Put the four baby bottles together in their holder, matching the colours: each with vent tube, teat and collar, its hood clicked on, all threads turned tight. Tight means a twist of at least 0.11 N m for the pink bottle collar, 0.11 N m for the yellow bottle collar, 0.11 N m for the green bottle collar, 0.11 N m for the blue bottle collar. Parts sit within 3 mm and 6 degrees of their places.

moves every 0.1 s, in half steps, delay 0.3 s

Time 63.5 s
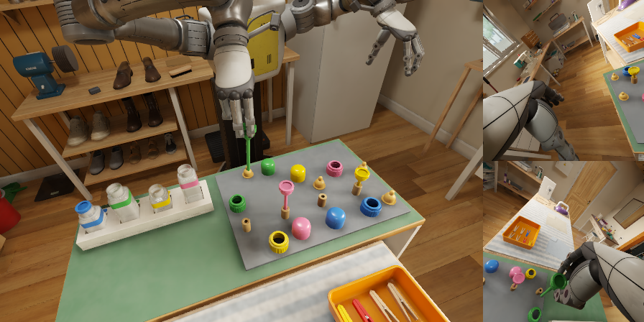C542 R490571359501600500494500400027t515528634i526573635m506570635r489547560e405525409 L603581439500600500433500574103t509510633i525388635m507387635r489387631e647544523

R395486498500516500500t499513497i499492498
R397488497500516502500t499513497
R397488497500516502500t499513497
R397488497500516500500t499513497
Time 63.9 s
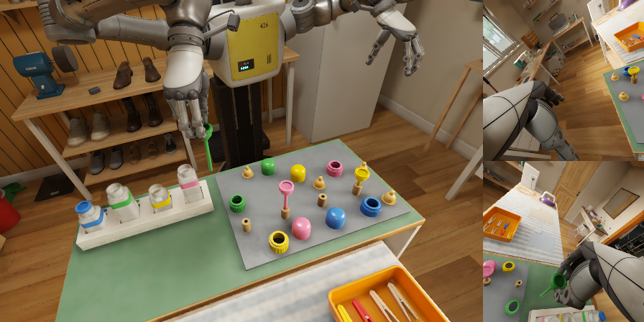C542 R471569358501600500484500401027t515529634i526573635m506570635r489547560e393526417 L603581439500600500433500574103t509510633i525388635m507387635r489387631e647544523

R397488497500516500500t499513497
R397488497500516502500t499513497
R397490497500516502500t499513497
R399496497500516502500t499513497
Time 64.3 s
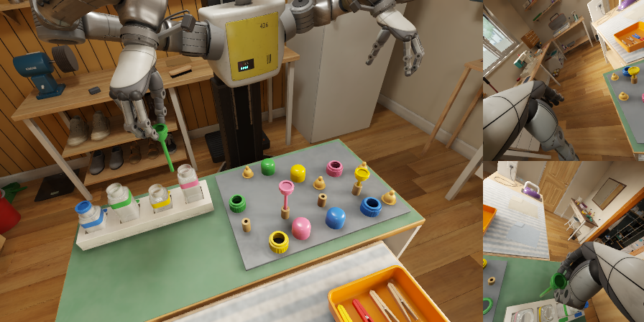C542 R448567357501600500472500404027t515529634i526573635m506570635r489547560e381528428 L603581439500600500433500574103t509510633i525388635m507387635r489387631e647544523

R401506499500516500500t498513497
R413524499500514500500t498513497m501495499
R432538501498510502500t498513497
R462538501498506502500t498513497
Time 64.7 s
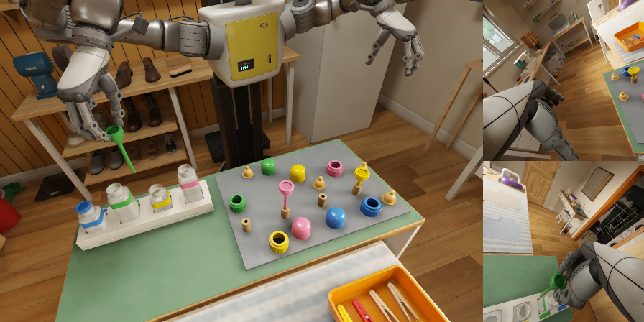C542 R423566356500600500459500409027t515529634i526573635m506570635r489547560e370531441 L603581439500600500433500574103t509510633i525388635m507387635r489387631e647544523

R486530502t498513497
R498514502t498513497
R503502504500500500500t498513497
R503498504t498513497
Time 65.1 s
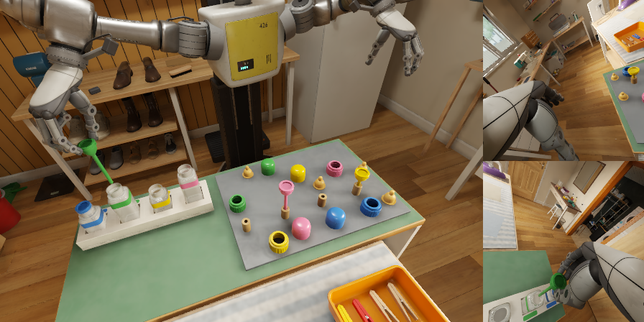C542 R410573355500600500454500411027t515529634i526573635m507570635r489547560e367532446 L603581439500600500432500574103t509510633i525388635m507387635r489387631e647544523

Rt498513497
Rt498513497
Rt498513497
R503496504t498513497
